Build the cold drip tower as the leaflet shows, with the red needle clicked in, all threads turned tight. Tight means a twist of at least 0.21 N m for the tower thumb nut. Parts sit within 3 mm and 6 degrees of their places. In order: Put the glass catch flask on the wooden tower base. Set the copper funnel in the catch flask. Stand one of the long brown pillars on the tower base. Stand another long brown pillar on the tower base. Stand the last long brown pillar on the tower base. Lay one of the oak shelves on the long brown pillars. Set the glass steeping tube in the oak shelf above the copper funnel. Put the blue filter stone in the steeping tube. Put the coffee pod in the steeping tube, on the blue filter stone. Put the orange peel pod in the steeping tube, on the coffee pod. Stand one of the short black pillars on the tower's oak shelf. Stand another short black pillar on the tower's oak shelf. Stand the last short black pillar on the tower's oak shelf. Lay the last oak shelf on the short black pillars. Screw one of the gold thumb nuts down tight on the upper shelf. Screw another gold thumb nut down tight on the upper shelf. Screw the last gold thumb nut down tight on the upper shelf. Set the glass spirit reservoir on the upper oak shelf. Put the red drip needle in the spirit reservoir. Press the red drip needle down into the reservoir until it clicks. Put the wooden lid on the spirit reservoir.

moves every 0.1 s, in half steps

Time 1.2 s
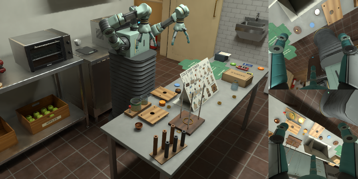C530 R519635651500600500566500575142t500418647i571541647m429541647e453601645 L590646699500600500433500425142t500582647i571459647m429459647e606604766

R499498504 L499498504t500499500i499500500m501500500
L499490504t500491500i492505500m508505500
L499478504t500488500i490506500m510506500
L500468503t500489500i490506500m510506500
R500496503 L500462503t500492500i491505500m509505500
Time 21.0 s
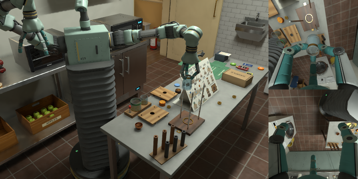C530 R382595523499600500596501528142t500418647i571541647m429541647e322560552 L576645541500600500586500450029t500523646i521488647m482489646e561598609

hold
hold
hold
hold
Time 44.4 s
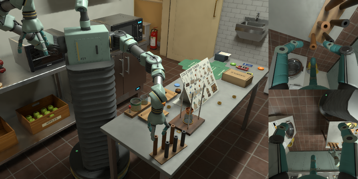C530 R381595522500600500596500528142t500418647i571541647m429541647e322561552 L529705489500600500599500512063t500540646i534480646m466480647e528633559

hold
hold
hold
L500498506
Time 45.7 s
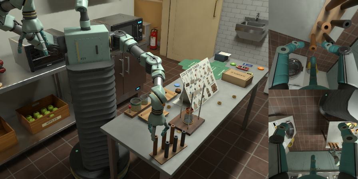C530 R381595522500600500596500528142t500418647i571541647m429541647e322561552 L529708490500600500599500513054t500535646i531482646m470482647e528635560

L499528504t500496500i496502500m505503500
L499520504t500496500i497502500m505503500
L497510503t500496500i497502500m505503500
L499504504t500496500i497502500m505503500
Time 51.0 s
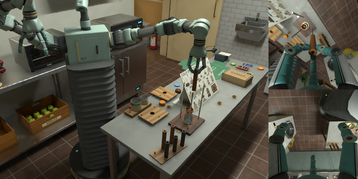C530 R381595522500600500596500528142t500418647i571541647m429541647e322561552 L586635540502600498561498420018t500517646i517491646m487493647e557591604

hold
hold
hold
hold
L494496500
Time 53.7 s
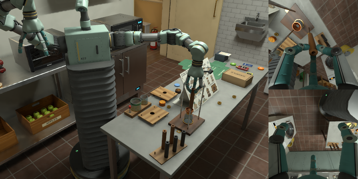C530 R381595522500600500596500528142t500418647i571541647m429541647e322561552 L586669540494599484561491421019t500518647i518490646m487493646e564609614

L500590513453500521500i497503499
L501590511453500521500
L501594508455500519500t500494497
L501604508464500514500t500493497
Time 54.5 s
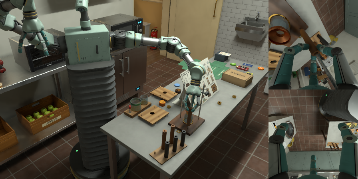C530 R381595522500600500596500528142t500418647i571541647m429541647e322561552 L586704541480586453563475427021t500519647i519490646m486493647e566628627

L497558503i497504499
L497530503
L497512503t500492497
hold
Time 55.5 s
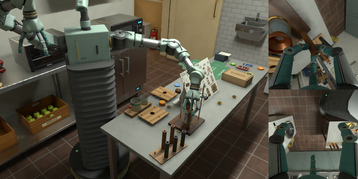C530 R381595522500600500596500528142t500418647i571541647m429541647e322561552 L586710541481586453563474427023t500520647i519489646m485492647e566632626

Lt500504500i504498500m497498499
Lt500506500i506497500m493496500
Li503498500
Li500500501
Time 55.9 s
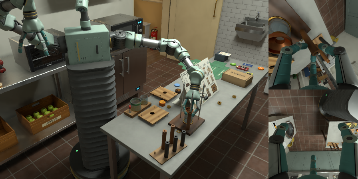C530 R381595522500600500596500528142t500418647i571541647m429541647e322561552 L586710541481586453563474427035t500526647i524487646m480489647e566632626

Li498501500
Lt500500499m499499500
Li499500500
hold
L497484500
L496462502
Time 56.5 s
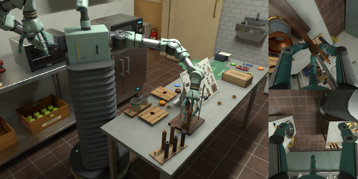C530 R381595522500600500596500528142t500418647i571541647m429541647e322561552 L586710541480586453563474427036t500526646i522487647m477487647e566631626

L497432503
L497402503
L497384500504500498500
L496376499512500495500
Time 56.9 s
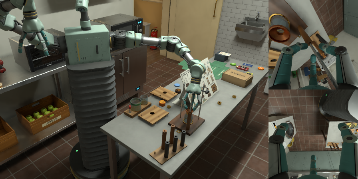C530 R381595522500600500596500528142t500418647i571541647m429541647e322561552 L586696541481586453563474427036t500526646i522487647m477487647e566626629

L495384496523502491500e501452474
Re504498495 L495398496533500486500e498450453
L495410493538500483500e493448434
L495416493542500481500
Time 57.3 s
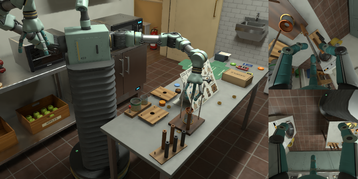C530 R381595522500600500596500528142t500418647i571541647m429541647e322560552 L586679540486594468562482423036t500526646i522487647m477487647e566618625

L494418495542500481500
L494418495542500481500
L493420496538500483500
L494426498527500486500
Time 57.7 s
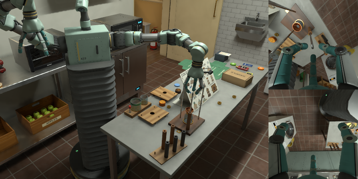C530 R381595522500600500596500528142t500418647i571541647m429541647e322561552 L586666540496600491560495420036t500526646i522487647m477487647e564609612

L496440499518500491500
hold
L497484503
hold
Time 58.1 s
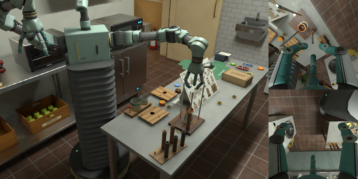C530 R381595522500600500596500528142t500418647i571541647m429541647e322561552 L586659540500600499560499420036t500526646i522487647m477487647e562604607

hold
hold
L479502487t500504501i504498500m496498500
L461506472t500508501i508496500m493496500
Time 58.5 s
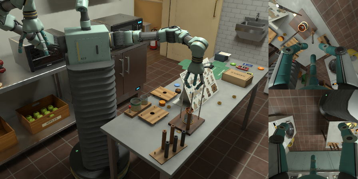C530 R381595522500600500596500528142t500418647i571541647m429541647e322561552 L585659539500600499560499420038t500527646i523487647m477487647e562604607

L438516450t500507500i507496500
L423526437
L412540428
L409552425
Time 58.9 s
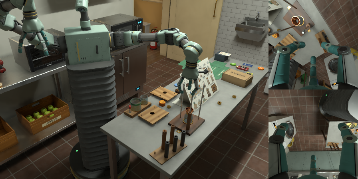C530 R381595522500600500596500528142t500418647i571541647m429541647e322561552 L574664529500600499560499420052t500534647i530483647m471483647e559606599

L412564428500500500500
L415574433
L420582437
L423588439500500500500
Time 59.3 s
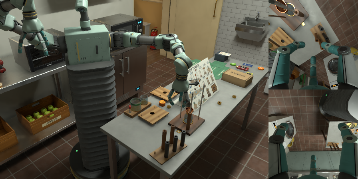C530 R381595522500600500596500528142t500418647i571541647m429541647e322561552 L560676517500600499560500420052t500534646i530483647m471483647e555612588

L426590439
L427592441
L430590443500500500500
L433588449
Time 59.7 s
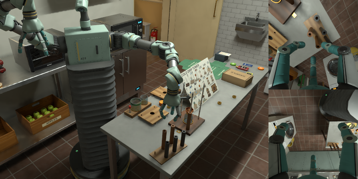C530 R381595522500600500596500528142t500418647i571541647m429541647e322561552 L548692506500600500560500420052t500534646i530483647m471483647e547621577

L450580463
L468568478
L487544491
hold
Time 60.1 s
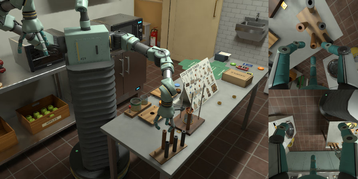C530 R381595522500600500596500528142t500418647i571541647m429541647e322561553 L542704501500600500560500420052t500534646i530483647m471483647e541628570

L499506502
hold
hold
hold
hold
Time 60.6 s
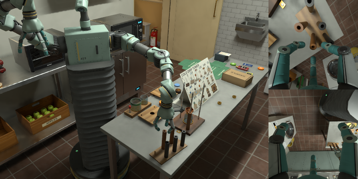C530 R381595522500600500596500528142t500418647i571541647m429541647e322561553 L542705501500600500560500420052t500534646i530483647m471483647e541629570

hold
L500496506
hold
hold
hold
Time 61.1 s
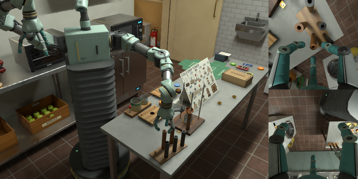C530 R381595522500600500596500528142t500418647i571541647m429541647e322561553 L542705501500600500560500420052t500534646i530483647m471483647e541629570

hold
L500508503t500495500i495503500m505503500
L502518504
L500528503t500495500i495503500m505503500
L500530503t500495500i495503500m505503500
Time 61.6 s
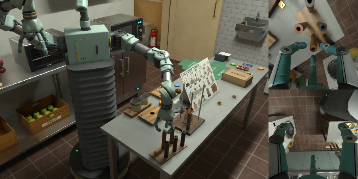C530 R381595522500600500596500528142t500418647i571541647m429541647e322561553 L542708501500600500560500420042t500529646i525485647m475486647e541631570

L499528502t500495500i495503500m505503500
L500522503t500495500i495503500m505503500
Lt500495500i495503500m505503500
Lt500495500i495503500m505503500
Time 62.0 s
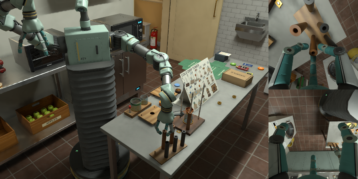C530 R381595522500600500596500528142t500418647i571541647m429541647e322561553 L542712501500600500560500420029t500523646i520489647m481489647e539634569

Lt500495500i495503500m505503500
Lt500495500i495503499m505503499
Lt500495500i495503499m505503499
Lt500498499i496502498m504502498
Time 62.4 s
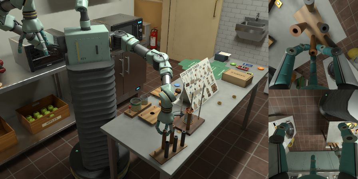C530 R381595522500600500596500528142t500418647i571541647m429541647e322561553 L542712501500600500560500420020t500518647i516491647m485491647e539634569

Lt500495497i491505495m509505495
Lt500491495i486508492m514508492
Lt500490495m514508492
L497494503
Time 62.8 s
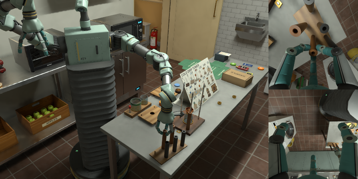C530 R381595522500600500596500528142t500418647i571541647m429541647e322561553 L542713501500600500560500420018t500518646i515492646m486493646e539634569

L497476503m514507493
L497456503
L500438503
L499434504
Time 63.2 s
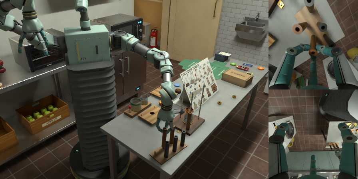C530 R381595522500600500596500528142t500418647i571541647m429541647e322561553 L542707501500600500560500420018t500517646i515492646m486493646e541630570

L499450504
L499472504
hold
hold
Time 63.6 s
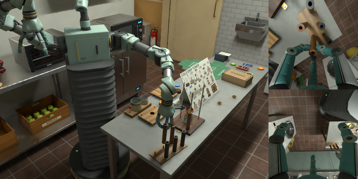C530 R381595522500600500596500528142t500418647i571541647m429541647e322561553 L542701501500600500560500420018t500517646i515492646m486493646e542627571

hold
L502472507
L508446512
L517410520
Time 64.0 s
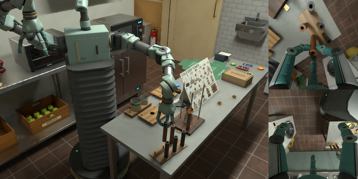C530 R381595522500600500596500528142t500418647i571541647m429541647e322561553 L543697502500600500560500420018t500517646i515492646m486493646e543625571

L525388526
L534374534
L540372542i487508493m514506493
L549376550
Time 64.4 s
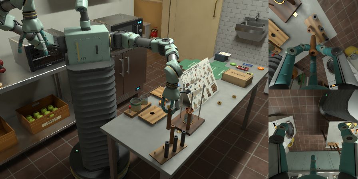C530 R381595522500600500596500528142t500418647i571541647m429541647e322561553 L549676507500600500560499420018t500517646i515492646m486492646e548613577

L557380556
L563386562
L566390567
L571394571
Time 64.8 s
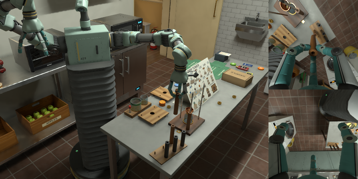C530 R381595522500600500596500528142t500418647i571541647m429541647e322561552 L560658517500600500560500420018t500517646i515492646m486492646e553603587

L572398572
L575402575503500500500
L579408577
L583418581
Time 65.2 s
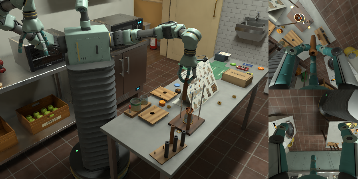C530 R381595522500600500596500528142t500418647i571541647m429541647e322561552 L573642529500600500560500420018t500517646i515492646m486492646e555594596

L588430588
L592446592
L597458596
L599472597
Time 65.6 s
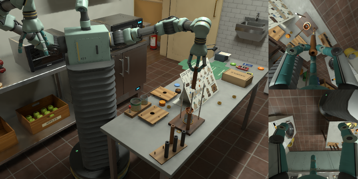C530 R381595522500600500596500528142t500418647i571541647m429541647e322561552 L589633545500600500560500420018t500517646i515492646m486492646e557589605

L600480598
L599484597
L594490593
L573506575
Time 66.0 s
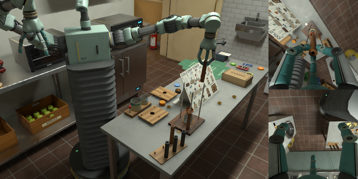C530 R381595522500600500596500528142t500418647i571541647m429541647e322561552 L606632560500600500560501420018t500517646i515492646m486492646e559589610

L548522552
L524524528
hold
L499504504500500497500
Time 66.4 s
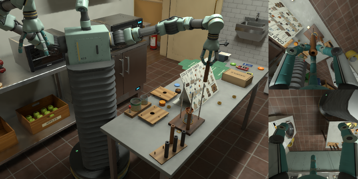C530 R381595522500600500596500528142t500418647i571541647m429541647e322561552 L611635565500600501560501420018t500517646i515492646m486492646e560591612

hold
L495496503
hold
hold
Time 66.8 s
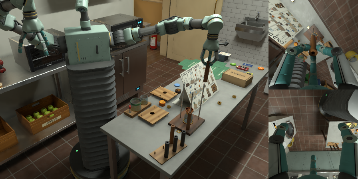C530 R381595522500600500596500528142t500418647i571541647m429541647e322561552 L611635565501600501560500420018t500517646i515492646m486492646e560591613

hold
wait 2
L493496502
hold
L493496502
